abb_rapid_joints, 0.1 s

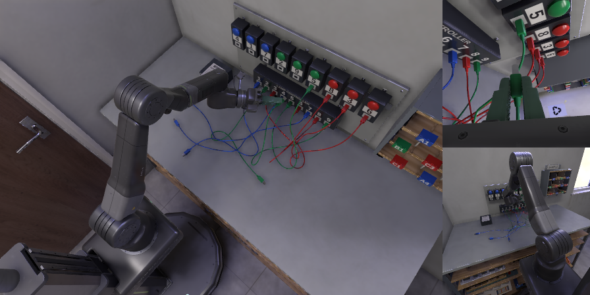R joints -6 50 70 81 -56 46, 749 -125 250, 62 -76 -18, -9 -30 95, 13. Torso joints 530. Base. Camera 230 -451 1145, 25 37 -90, 66 -74 -12
MoveAbsJ [-5.7,50.3,70.4,81.2,-55.9,45.6], vmax, fine, tool0;
g_MoveTo 12.9;
Set_torso [529.6];
Set_base [0.0,0.0,0.0];

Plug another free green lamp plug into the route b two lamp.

MoveAbsJ [-7.0,55.2,64.6,73.6,-56.5,39.1], vmax, fine, tool0;
g_MoveTo 0.0;
Set_base [0.1,0.0,0.0];
